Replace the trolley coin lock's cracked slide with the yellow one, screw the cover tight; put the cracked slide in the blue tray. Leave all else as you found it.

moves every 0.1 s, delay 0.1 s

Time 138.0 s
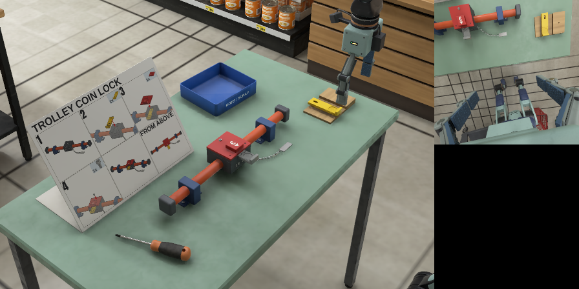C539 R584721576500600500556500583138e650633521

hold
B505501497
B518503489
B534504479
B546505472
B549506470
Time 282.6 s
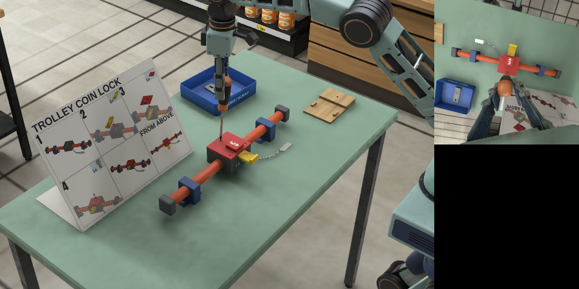C539 R502731594500600500475500403029e576658546

R500504499500510500500
R499504500500510500500
R499504500500510500500
R499500500500500500500
hold
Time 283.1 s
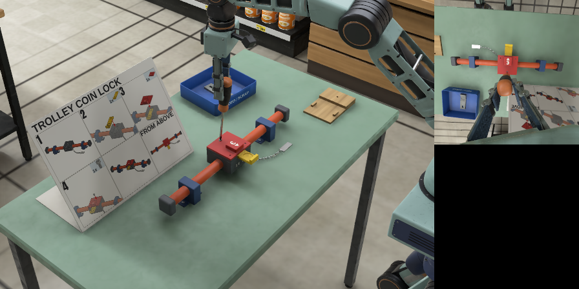C539 R502731593500600500462500408029e576658546

R500500500500498500490
hold
hold
R500485500500498501500
R498471498500494501500
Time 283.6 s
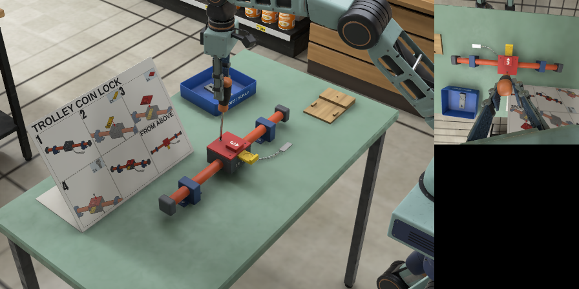C539 R502731593500600500465500406028e576658546

R495471491501480502500
R490482484501466502500
R488491480502458502500
R488496480503455503500
R488499480503455503500
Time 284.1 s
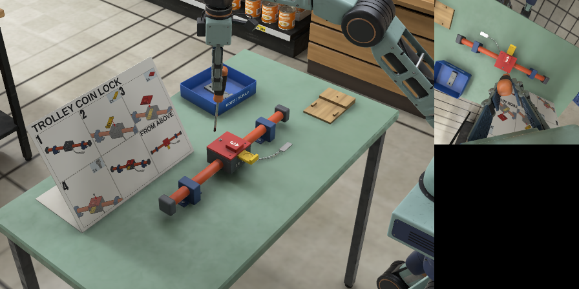C539 R497720587496600502517502402028e578656544

R488500480504455502500
R488500481505457502500
R488500481505457502500
R489499481505456502500
R489499481506455502500
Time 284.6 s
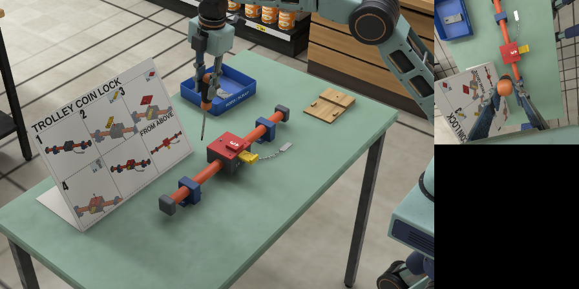C539 R490720575490599504588511455028e580653542

R488500480507455501500
R488500479507455501500
R487500480508456501500
R488499481509456501500
R489500480509457500500
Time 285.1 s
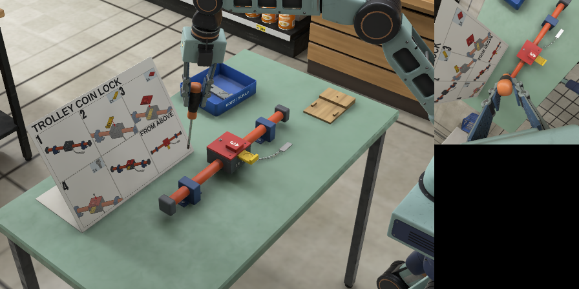C539 R483720564483598508592513538028e581652540

R489500480509457500500
R488500480510456500500
R488499481511457500500
R488499480511456499500
R488500480512456499500
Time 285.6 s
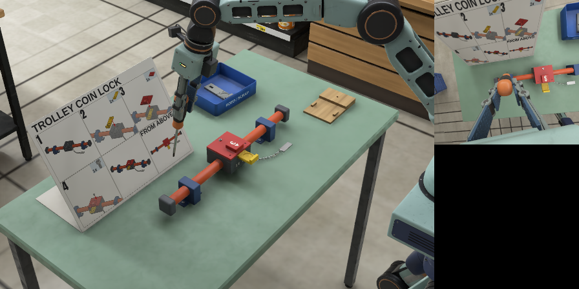C539 R477720555478597510543500590028e580652538

R488500480512456499500
R488500480513457499500
R488499481513458499500
R488499480514458499500
R488499481514458498500
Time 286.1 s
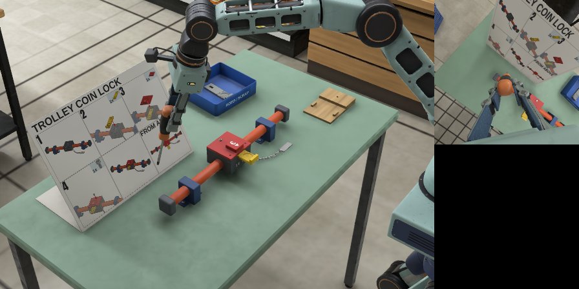C539 R471720544472595513464477590028e578654537

R489500480515458498500
R488500480516457498500
R488500479516457498500
R488500480516458497500
R488500481517460497500
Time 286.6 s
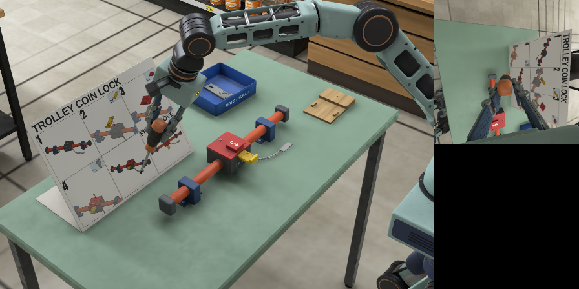C539 R464720533465593515410463521028e575657535

R488499480518459498500
R489499480518459497500
R489500481518459497500
R487500481519460497500
R488500480520460496500
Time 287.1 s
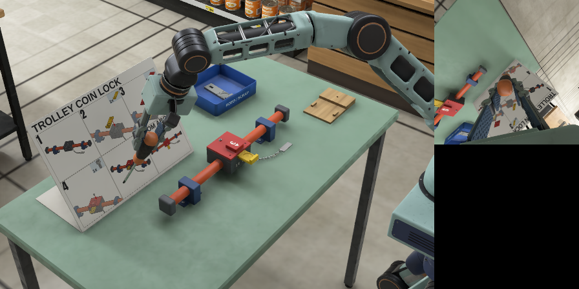C539 R458720523460590517419473448028e571660531

R489505480520461496500
R490523484516469497500
R493542490511479498500
R497551495505489499500e493509507
R500550499501496500500
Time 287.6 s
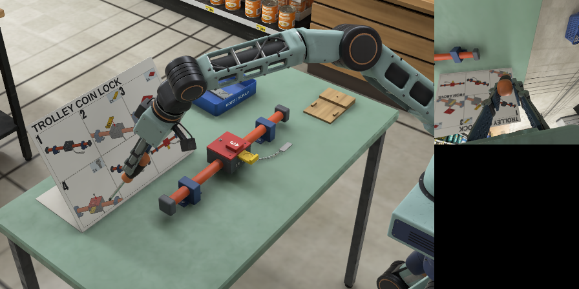C539 R452735515456588519460500408028e566666530

R501544501
R500538500
R500530500
R501523500
R501511500
